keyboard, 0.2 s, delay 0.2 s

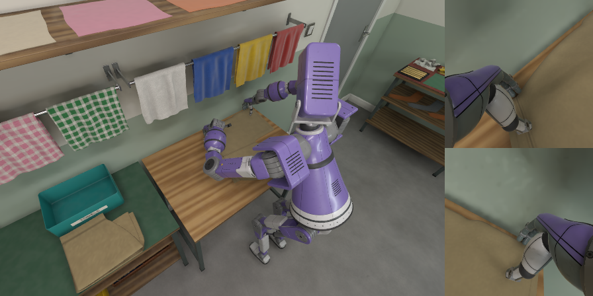R 206 1026 1262, 0 100 0, -51 0 86, 60, tips 15 9 125, 21 84 125, 4 84 125, -12 85 122. L -51 1025 989, 0 100 0, 51 0 -86, 60, tips 15 -9 124, 21 -84 126, 4 -84 125, -12 -85 122. Base. Camera 1052, 2 75 66, 100 -2 0

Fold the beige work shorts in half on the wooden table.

R> f2 L> f3
